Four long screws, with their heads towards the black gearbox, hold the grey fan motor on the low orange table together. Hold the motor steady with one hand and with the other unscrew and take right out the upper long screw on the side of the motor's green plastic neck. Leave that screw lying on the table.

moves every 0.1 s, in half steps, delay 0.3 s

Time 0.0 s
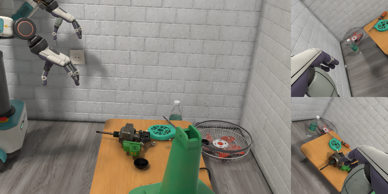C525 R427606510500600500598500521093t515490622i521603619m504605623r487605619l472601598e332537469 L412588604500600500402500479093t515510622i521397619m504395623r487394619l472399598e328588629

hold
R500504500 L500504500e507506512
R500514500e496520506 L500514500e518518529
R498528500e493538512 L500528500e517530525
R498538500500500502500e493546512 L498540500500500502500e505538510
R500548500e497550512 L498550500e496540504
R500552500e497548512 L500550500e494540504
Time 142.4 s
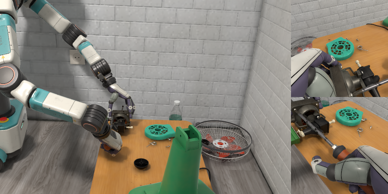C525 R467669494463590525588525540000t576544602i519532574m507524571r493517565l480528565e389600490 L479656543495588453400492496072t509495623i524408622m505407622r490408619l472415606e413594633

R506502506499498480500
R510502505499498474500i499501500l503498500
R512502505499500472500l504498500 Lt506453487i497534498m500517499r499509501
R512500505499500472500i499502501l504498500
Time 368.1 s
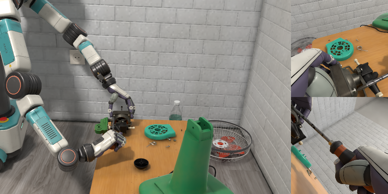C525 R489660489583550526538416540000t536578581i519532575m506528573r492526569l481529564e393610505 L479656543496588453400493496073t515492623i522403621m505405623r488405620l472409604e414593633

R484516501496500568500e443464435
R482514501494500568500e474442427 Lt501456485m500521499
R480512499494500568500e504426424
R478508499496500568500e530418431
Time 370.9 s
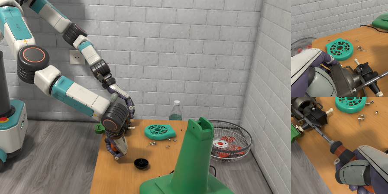C525 R469667488439578515575551543000t536578581i519532575m506528573r492526569l481529564e411584488 L479656543496588453400493496073t516492623i522403621m505405623r488405620l472409604e414593633

R512504505504500458500
R518504505503498446500
R520502505503498442500
R520502505505500442500
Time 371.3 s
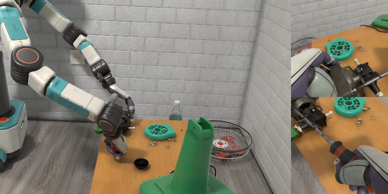C525 R470668488450585517581540543000t536578581i519532575m506528573r492526569l481529564e407584485 L479656543496588453400493496073t515492623i522403621m505405623r488405620l472409604e414593633

R520500505505500442500e440522493
R520498505505500442500
R520494505503500440500
R520494503503500440500
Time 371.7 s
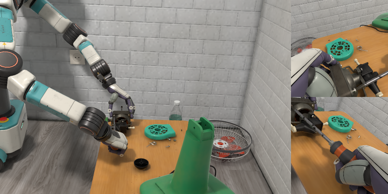C525 R476669489489597520590501544000t536578581i519532575m506528573r492526569l481529564e392585479 L479656543496588453400493496073t515492623i522403621m505405623r488405620l472409604e414593634

R518492503503500442500
R516490503503502442500
R514488503503500442500
R514486503505500442500
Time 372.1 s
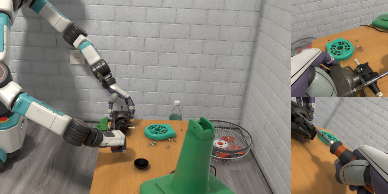C525 R482667489531592523581461544000t536578581i519532575m506528573r492526569l481529564e381596484 L479656543496588453400493496073t515492623i522403621m505405623r488405620l472409604e414593634

R512484503505500442500
R510486503505500444500
R508488502504500456500
R506490502501500472500
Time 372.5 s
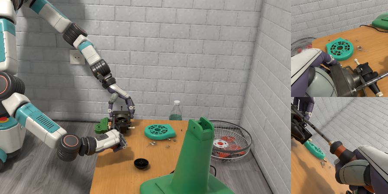C525 R487663490571565526553426541000t536578581i519532575m506528573r492526569l481529564e384611502 L479656543496588453400493496073t515492623i522403621m505405623r488405620l472409604e414593633

R502496498501500490500
R500502494500500506500
R499504490499500516500
R497506490499500524500
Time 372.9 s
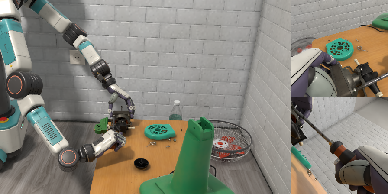C525 R489660490584547527534415540000t536578581i519532575m506528573r492526569l481529564e395609505 L479656543496588453400493496073t515492623i522403621m505405623r488405620l472409604e414593633

R492512492496500544500e438498469
R488518495495500560500e429484448
R484516499496500568500
R482514501496500570500
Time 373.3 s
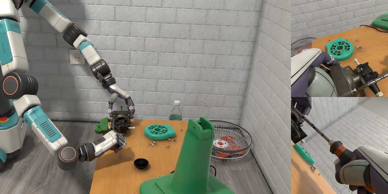C525 R488663487573564526551425541000t536578581i519532575m506528573r492526569l481529564e387610502 L479656543496588453400493496073t515492623i522403621m505405623r488405620l472409604e414593633

R480510499494500568500
R478510499494500568500
R476506499496500568500
R474502497496500568500
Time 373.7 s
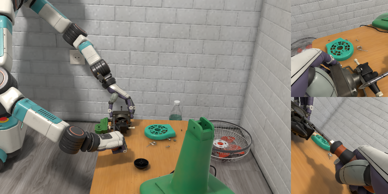C525 R483667488537590523579456544000t536578581i519532575m506528573r492526569l481529564e380603490 L479656543496588453400493496073t515492623i521403621m505405623r488405620l472409604e414593633

R474500497496502570500
R474498497494502570500
R476494497494500568500
R478490499496500566500
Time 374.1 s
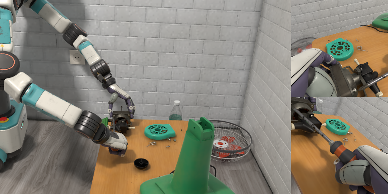C525 R476669487487597519589503545000t536578581i519532575m506528573r492526569l481529564e390587479 L479656543496588453400493496073t516492623i521403621m505405623r488405620l472409604e414593633

R486490503497500550500
R492492506498500530500
R496496506499500514500
hold
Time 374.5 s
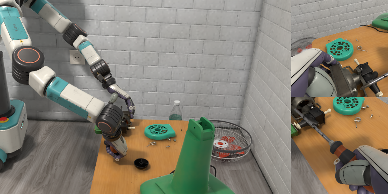C525 R469667486440579515576549543000t536578581i519532575m506528573r492526569l481529564e411584488 L479656543496588453400493496073t516492623i522403621m505405623r488405620l472409604e414593633

hold
hold
hold
hold
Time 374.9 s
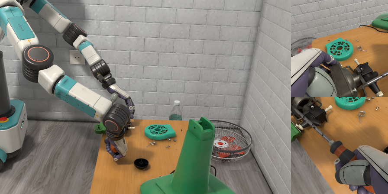C525 R468666486435575515572555542000t536578581i519532575m506528573r492526569l481529564e414584491 L479656543496588453400493496073t516492623i522403621m505405623r488405620l472409604e414593633

R502500502
hold
R500498502
hold
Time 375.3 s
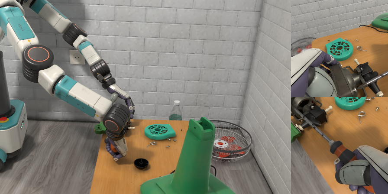C525 R468667486435575515572554543000t536578581i519532575m506528573r492526569l481529564e414584491 L478656543496588453400493496073t516492623i522403621m505405623r488405620l472409604e414593633

hold
R500500500500500498500
R500500502500500496500
R500498504502500496500
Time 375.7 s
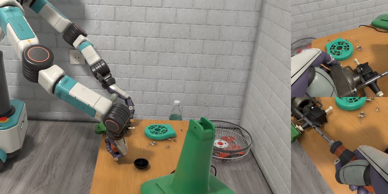C525 R468666487435575515572554543000t536578581i519532575m506528573r492526569l481529564e414584491 L478656543496588453400493496073t516492623i522403621m505405623r488405620l472409604e414593633

R500498504502500496500
R502500506500500494500
hold
hold
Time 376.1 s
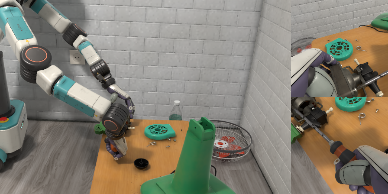C525 R468666487437576515574552543000t536578581i519532575m506528573r492526569l481529564e412584490 L478656542496588453400493496073t516492623i522403621m505405623r488406620l472409604e414593633

R500500504500500498500
hold
hold
hold
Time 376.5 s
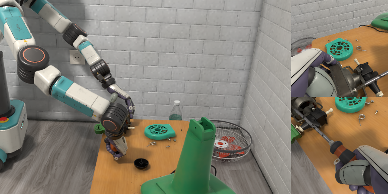C525 R468667488439578515575551543000t536578581i519532575m506528573r492526569l481529564e411584488 L478656543496588453400493496073t516492623i522403621m505405623r488406620l472409604e414593633

hold
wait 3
R504502504501498488500
R510504507501498474500
R514504507502500460500e446492463
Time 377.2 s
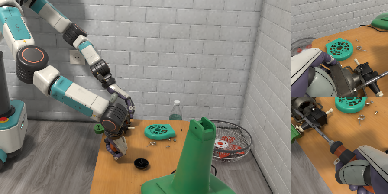C525 R468667488439578515575550543000t536578581i519532575m506528573r492526569l481529564e410584488 L478656543496588453400493496073t516492623i522403621m505405623r488406620l472409604e414593633

R518504505505500448500e436492461
R520504505505498442500
R520502505505500442500
R520498507505500442500
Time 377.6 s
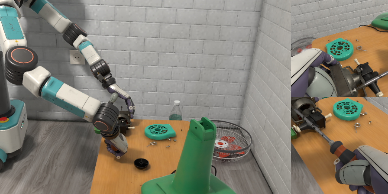C525 R472668488458589517584531544000t536578581i519532575m506528573r492526569l481529564e403583483 L479656543496588453400493496073t515492623i522403621m505405623r488405620l472409604e414593633

R522498505503500440500
R522496505503500440500
R518494505503500442500
R516492503503500442500
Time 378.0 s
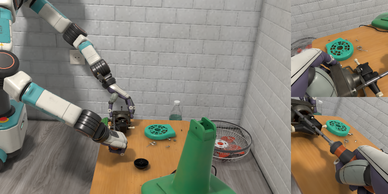C525 R478668489500598521589491545000t536578581i519532575m506528573r492526569l481529564e389586479 L479656543496588453400493496073t515492623i522403621m505405623r488405620l472409604e414593633

R516490503503502442500
R514488503505502442500
R514486503505500440500
R514486503503500440500
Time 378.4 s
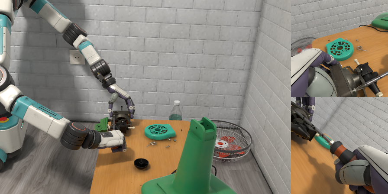C525 R483666489541588524577453544000t536578581i519532575m506528573r492526569l481529564e379600488 L479656543496588453400493496073t515492623i522403621m505405623r488405620l472409604e414593633

R512486503505500444500
R508488504504500458500
R504490502501500474500
R502496498501500490500
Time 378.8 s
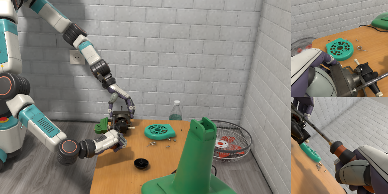C525 R488662490575561526548423541000t536578581i519532575m506528573r492526569l481529564e384611502 L479656543496588453400493496073t515492623i522403621m505405623r488405620l472409604e414593633

R500502494500500504500
R498504492499500516500
R497508490499500526500
R492512492498500544500e436500469
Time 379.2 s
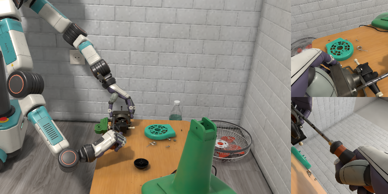C525 R489660489584547527535415540000t536578581i519532575m506528573r492526569l481529564e396609505 L479656543496588453400493496073t515492623i522403621m505405623r488405620l472409604e414593633

R488516495495500560500e427484448
R482516499494500566500e443464435
R482514499494500568500e474442425
R480510501496500568500e504424422
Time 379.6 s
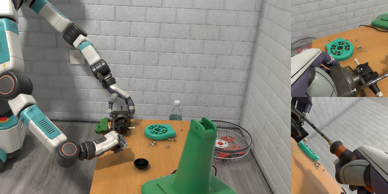C525 R487663488568568526556428542000t536578581i519532575m506528573r492526569l481529564e387610501 L479656543496588453400493496073t515492623i522403621m505405623r488405620l472409604e414593633

R478510501496500568500
R476506497496500568500
R476502497496502570500
R474500497494502570500
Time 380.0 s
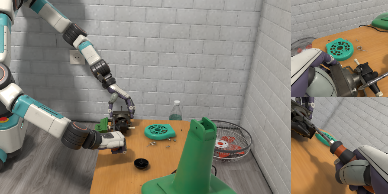C525 R481668488525594522583467544000t536578581i519532575m506528573r492526569l481529564e381598486 L479656543496588453400493496073t515492623i522403621m505405623r488405620l472409604e414593633

R474498495494500570500
R476494497496500570500
R478490499494500566500
R484490503495500548500
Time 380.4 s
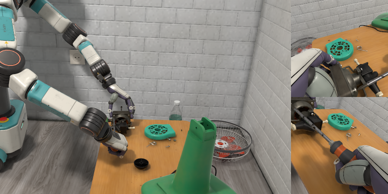C525 R474669487475595518588515545000t536578581i519532575m506528573r492526569l481529564e394584479 L479656543496588453400493496073t516492623i522403621m505405623r488405620l472409604e414593633

R492492506498500530500
R496496506501500516500
hold
hold
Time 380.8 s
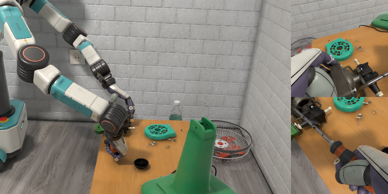C525 R468667486437576515573553543000t536578581i519532575m506528573r492526569l481529564e413583490 L479656543496588453400493496073t516492623i522403621m505405623r488405620l472409604e414593633

hold
R502500504500500496500
R502500506
R502500504500500496500
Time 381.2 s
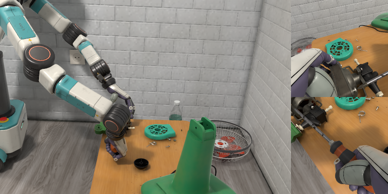C525 R468666486435574515572555543000t536578581i519532575m506528573r492526569l481529564e415583491 L479656543496588453400493496073t516492623i522403621m505405623r488405620l472409604e414593633

R502500504500500494500
R500500504502500494500
R502500506502500494500
hold
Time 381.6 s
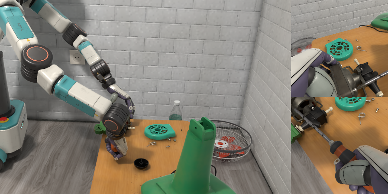C525 R468667487437576515573553543000t536578581i519532575m506528573r492526569l481529564e413583490 L478656543496588452400493496073t516492623i522403621m505405623r488405620l472409604e414593633

hold
hold
R504500504501498488500
R508502506501498474500
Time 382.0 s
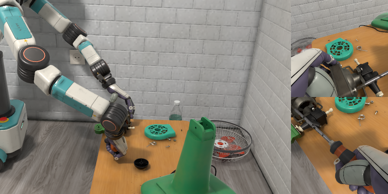C525 R469667488439578516575550543000t536578581i519532575m506528573r492526569l481529564e411583488 L478656543496588453400493496073t516492623i522403621m505405623r488405620l472409604e414593633

R514504507502500460500
R518506505505500448500
R520504505505498442500e434498466
R522500505503500440500
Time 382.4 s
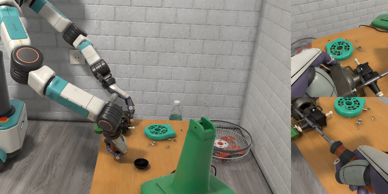C525 R471668488454587516583536543000t536578581i519532575m506528573r492526569l481529564e403583483 L479656543496588453400493496073t515492623i522403621m505405623r488405620l472409604e414593633

R522498507503500442500
R520498507505500442500
R520496505505500440500
R518494503503500440500
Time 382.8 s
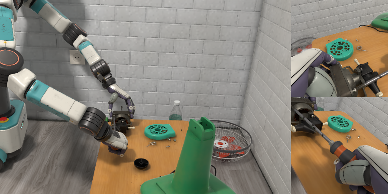C525 R476669489489598519590501544000t536578581i519532575m506528573r492526569l481529564e393583478 L479656543496588453400493496073t515492623i522403621m505405623r488405620l472409604e414593633

R516492503503500442500
R516490503503502442500
R516488503503502442500
R514486503503500442500
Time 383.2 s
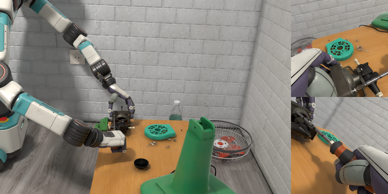C525 R482667489531592523581461544000t536578581i519532575m506528573r492526569l481529564e381596484 L479656543496588453400493496073t515492623i522403621m505405623r488405620l472409604e414593633

R512484503505500442500
R512484503505500444500
R508488502504500456500
R504490502501500472500
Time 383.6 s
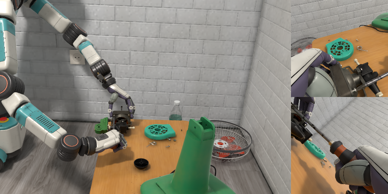C525 R487663490567569526557429542000t536578581i519532575m506528573r492526569l481529564e381609499 L479656543496588453400493496073t515492623i521403621m505405623r488405620l472409604e414593633

R502496498501500490500
R502502494500500506500
R499506490499500516500
R497506490499500524500
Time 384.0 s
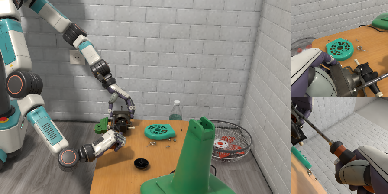C525 R489660490584547527534415540000t536578581i519532575m506528573r492526569l481529564e396609505 L479656543496588453400493496073t515492623i521403621m505405623r488405620l472409604e414593633

R492512492496500544500e434500468
R486516495495500560500e425484448
R482516499496500566500e444464433
R482516499496500570500 Li499527502m500521499
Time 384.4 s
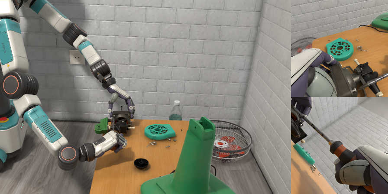C525 R488662488576559526547422541000t536578581i519532575m506528573r492526569l481529564e391610504 L479656543496588453400493496073t515492623i521403621m505405623r488405620l472409604e414593633

R480512499494500570500
R478508499494500568500
R476506499496500568500
R476502497496502568500
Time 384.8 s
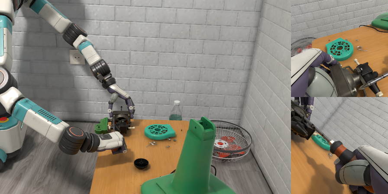C525 R483667487537590523579456544000t536578581i519532575m506528573r492526569l481529564e380602490 L479656543496588453400493496073t515492623i521403621m505405623r488405620l472409604e414593633

R474498497496502570500
R474498497494500570500
R476494497494500568500
R478490499496502566500
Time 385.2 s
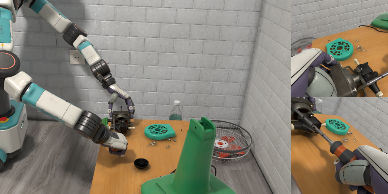C525 R476669487488597519589503545000t536578581i519532575m506528573r492526569l481529564e390586479 L479656543496588453400493496073t516492623i521403621m505405623r488405620l472409604e414593633

R486490503497500550500
R492492508498498530500
R496496506499500514500
hold
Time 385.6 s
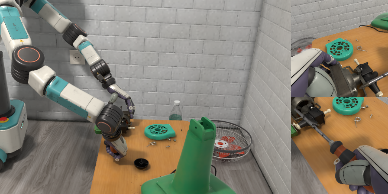C525 R469667486443580516577547543000t536578581i519532575m506528573r492526569l481529564e407583485 L479656543496588453400493496073t516492623i521403621m505405623r488406620l472409604e414593633

hold
R500500502502498500500
hold
R502498502500500500500
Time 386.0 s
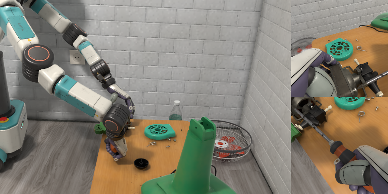C525 R468666486435575515572554542000t536578581i519532575m506528573r492526569l481529564e414583490 L478656543496588453400493496073t516492623i521403621m505405623r488406620l472409604e414593633

hold
R500498500
hold
R500500502500500498500
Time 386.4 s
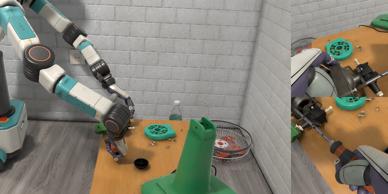C525 R468666487435575515572555543000t536578581i519532575m506528573r492526569l481529564e415583491 L478656543496588453400493496073t516492623i521403621m505405623r488406620l472409604e414593633

R500500502500500496500
R500500504502500494500
R502500506502500494500
R502500504500500496500
R502498504500500496500
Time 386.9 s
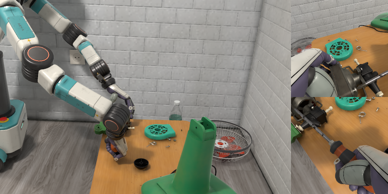C525 R468667487436575514573554543000t536578581i519532575m506528573r492526569l481529564e413583490 L478656542496588453400493496073t516492623i521403621m505405623r488406620l472409604e414593633

R500500504
hold
hold
hold
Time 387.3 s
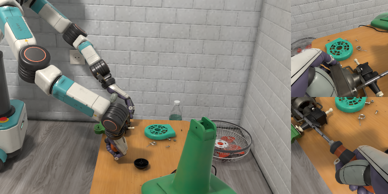C525 R469667487439577515575551543000t536578581i519532575m506528573r492526569l481529564e411583488 L478656543496588453400493496073t516492623i521403621m505405623r488406620l472409604e414593633

hold
R506502504501500488500
R510504507501500474500
R512504507502500460500e442490459
R518504507505500448500e434490458
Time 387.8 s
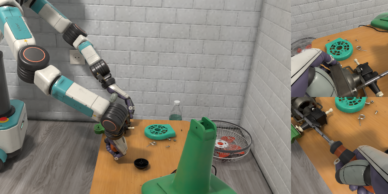C525 R469667488442580516577548543000t536578581i519532575m506528573r492526569l481529564e409583487 L478656543496588453400493496073t516492623i521403621m505405623r488406620l472409604e414593633

R520502505505500442500
R522502505505500440500
R522498507505500440500 Lt499456485
R520498507503500442500
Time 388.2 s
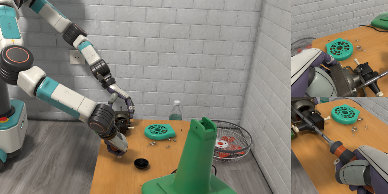C525 R473668488468593518587522544000t536578581i519532575m506528573r492526569l481529564e400582481 L478656543496588453400493496073t515492623i521403621m505405623r488406620l472409604e414593633

R520496505503500442500
R520494503503500442500
R516492503503500442500
R514490503505502440500
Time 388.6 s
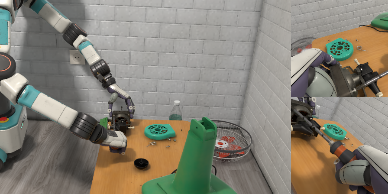C525 R479668489510597521588481544000t536578581i519532575m506528573r492526569l481529564e386587479 L478656543496588453400493496073t515492623i521403621m505405623r488405620l472409604e414593634

R514488503505502440500
R514486503503500442500
R512484503503500442500
R512484503505500444500
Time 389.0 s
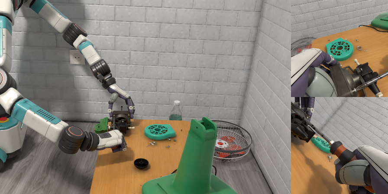C525 R485665489551583525571444542000t536578581i519532575m506528573r492526569l481529564e379603491 L479656543496588453400493496073t515492623i521403621m505405623r488405620l472409604e414593633

R508488502504500458500
R506490504503500474500t504503500i500500498 L496510502t505454486m500517499r500506501
R502496496t502503500i500499497m500501501
R500500492500500504500t499503497i500499495l501500501
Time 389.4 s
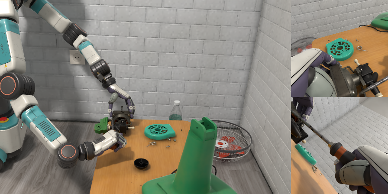C525 R488661490580554527541418541000t535578581i519532575m506528573r492526569l481529564e388611504 L479656543496588453400493496073t514492623i521403621m504404623r488405620l472409604e414593633

R499504490499500516500t496503492i500498492
R497508490499500526500t496502493i500498490
R492514492498498544500i501498489l501500500e440498467
R488516495497500560500e431482446 Lt501454486r500505500
